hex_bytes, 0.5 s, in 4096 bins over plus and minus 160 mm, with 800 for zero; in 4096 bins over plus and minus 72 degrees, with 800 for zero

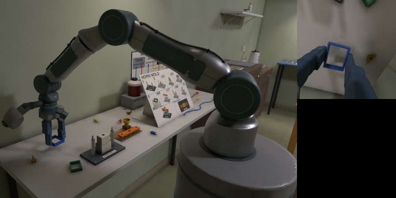R -388 492 822, -4 100 -6, -52 -7 -85, 48. Base. Camera 542, 2 33 94, 100 -5 0

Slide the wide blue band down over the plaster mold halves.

BE65EB59482684143E906800800800
